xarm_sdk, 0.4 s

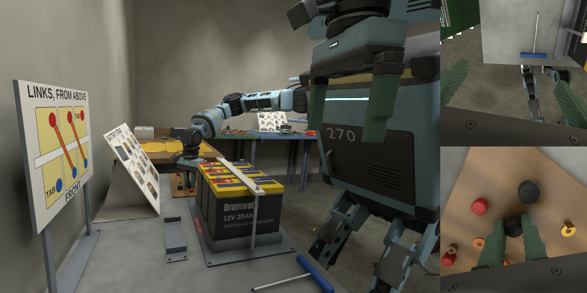R 480 -446 14, 0 0 -100, 59 -80 0, 21. L 471 176 333, -1 0 -100, -34 -94 0, 110. Base. Camera 751 364 352, -44 -88 -19, -90 44 5
right.set_servo_cartesian([480.2, -446.5, 14.3, -180.0, 0.2, 36.4])
right.set_gripper_position(162)
left.set_servo_cartesian([470.6, 176.3, 333.5, 179.9, 0.4, -20.1])
left.set_gripper_position(846)
base.move(0.0, 0.0, 0.0)

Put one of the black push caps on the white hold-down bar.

right.set_servo_cartesian([480.7, -430.0, 69.2, -180.0, 0.1, 36.6])
right.set_gripper_position(0)
left.set_servo_cartesian([470.3, 176.1, 333.4, 179.9, 0.4, -20.1])
base.move(0.2, 0.0, 0.0)
